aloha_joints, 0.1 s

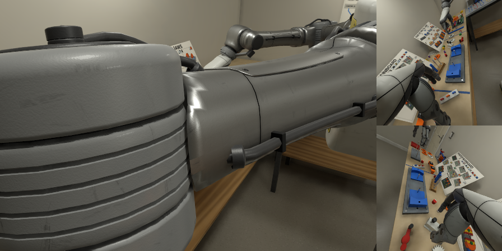R joints 39 72 -44 127 75 -55 6, 554 -240 152, 0 0 -100, 57 82 0, 34, tips 13 16 134, 16 86 136, 7 47 80, -11 44 71. L joints 49 90 -59 137 79 -40 9, 498 274 183, 0 0 -100, -58 81 0, 90, tips 10 2 134, 26 -104 135, 7 -104 135, -11 -44 71. Torso joints 732. Base. Camera 99 677 533, 47 -76 -45, -85 -53 0
[0.854, 1.578, -1.031, 2.398, 1.379, -0.701, 0.150, 0.87, 0.010, 0.002, 0.134, 0.026, -0.104, 0.135, 0.007, -0.104, 0.135, -0.011, -0.044, 0.071, 0.685, 1.253, -0.765, 2.223, 1.301, -0.962, 0.096, 0.33, 0.013, 0.016, 0.134, 0.016, 0.086, 0.136, 0.007, 0.047, 0.080, -0.011, 0.044, 0.071, 0.732, 0.000, 0.000, 0.000]

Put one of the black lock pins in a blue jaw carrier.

[0.854, 1.578, -1.031, 2.398, 1.380, -0.700, 0.149, 0.87, 0.010, 0.002, 0.134, 0.026, -0.105, 0.135, 0.007, -0.104, 0.135, -0.011, -0.044, 0.071, 0.708, 1.196, -0.790, 2.169, 1.273, -0.972, 0.087, 0.21, 0.014, 0.024, 0.134, 0.016, 0.075, 0.136, 0.007, 0.047, 0.081, -0.011, 0.044, 0.071, 0.732, 0.000, 0.000, 0.000]
